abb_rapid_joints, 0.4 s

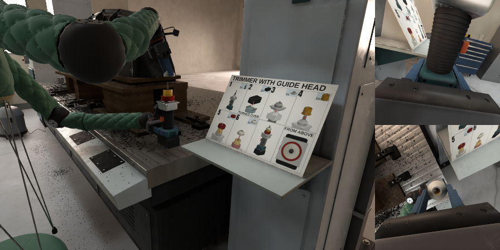R joints 46 73 -38 127 -114 95 63, 655 -452 379, 33 -12 -94, -32 -95 0, 45. L joints 31 -6 -55 72 -74 41 -82, 655 -453 123, -9 -100 0, -100 9 1, 64. Torso joints 772. Base. Camera 44 -1217 461, 65 69 -30, 73 -69 0
T_ROB_R: MoveAbsJ [45.6,73.1,-38.5,126.7,-114.3,94.8,63.0], vmax, fine, tool0;
T_ROB_R: g_MoveTo 45.4;
T_ROB_L: MoveAbsJ [30.6,-6.0,-54.7,72.3,-74.4,41.4,-82.4], vmax, fine, tool0;
T_ROB_L: g_MoveTo 63.9;
Set_torso [771.5];
Set_base [0.0,0.0,0.0];

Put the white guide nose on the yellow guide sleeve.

T_ROB_R: MoveAbsJ [43.4,72.2,-39.8,127.0,-116.6,93.0,63.7], vmax, fine, tool0;
T_ROB_R: g_MoveTo 35.5;
T_ROB_L: MoveAbsJ [30.6,-6.0,-54.7,72.5,-74.4,41.3,-82.3], vmax, fine, tool0;
T_ROB_L: g_MoveTo 54.0;
Set_base [0.0,0.2,0.0];
